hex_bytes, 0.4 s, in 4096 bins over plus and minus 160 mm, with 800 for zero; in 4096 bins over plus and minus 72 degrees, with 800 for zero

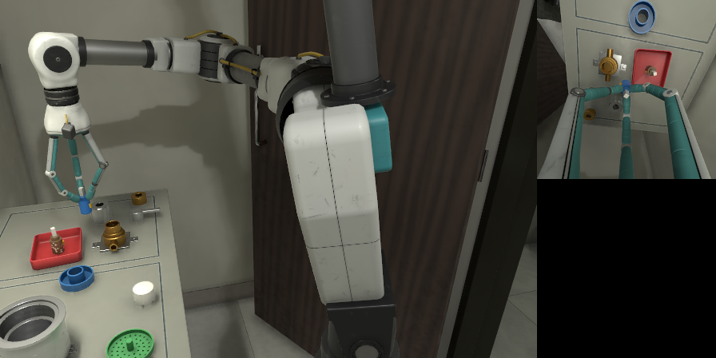R -400 434 815, -2 100 0, -100 -2 9, 11, tips 0 -14 199, 11 6 199, -8 5 199. Base. Camera 548, 0 44 90, 100 0 0

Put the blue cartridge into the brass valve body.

86D66A8B88017F86EBFFF800800800800800800800800800800800800
